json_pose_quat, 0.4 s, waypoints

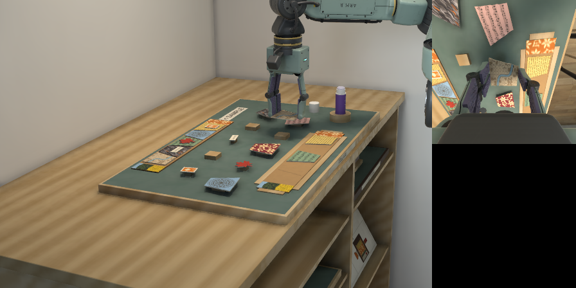R 588 -190 83, 0 0 -100, -97 23 0, 55. Camera 261 1292 527, 30 -89 -33, -95 -31 -4
{"arm": {"position": [0.588, -0.190, 0.083], "rotation": [0.000, 0.621, -0.784, 0.002], "gripper": 0.055}}

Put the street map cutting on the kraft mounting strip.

{"arm": {"position": [0.512, -0.309, 0.142], "rotation": [0.001, 0.653, -0.757, 0.000], "gripper": 0.046}}
